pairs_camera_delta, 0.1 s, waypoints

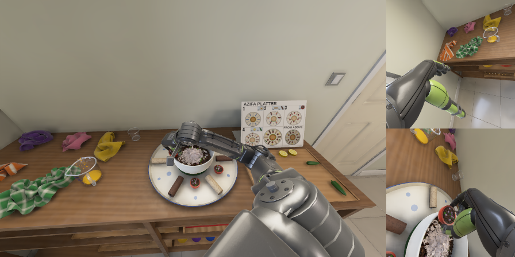R -90 107 605, 10 58 81, -88 -32 35, 27, tips 15 18 124, 16 76 125, 7 44 69, -10 41 61, -21 40 55. L -511 214 -40, 0 80 60, 64 46 -61, 96, tips 15 12 123, 21 -106 124, 4 -106 125, -13 -107 122, -28 -104 102. Base. Head -40 37. Camera 614, 0 -80 -60

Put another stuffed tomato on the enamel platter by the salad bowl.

R: position x=-29 y=+18 z=-5 rotation rx=-0.8 ry=-4.0 rz=-3.6 grip=-14 thumb thumb_x=+1 thumb_y=+5 thumb_z=-1 index index_x=+0 index_y=-5 index_z=-1 middle middle_x=+0 middle_y=+0 middle_z=+0 ring ring_x=+0 ring_y=+0 ring_z=+0 little little_x=+0 little_y=+0 little_z=+0 | L: position x=+0 y=+0 z=+0 | base forward=+0 left=+0 turn_left=+0.0 | head pan=+0.6 tilt=+0.0
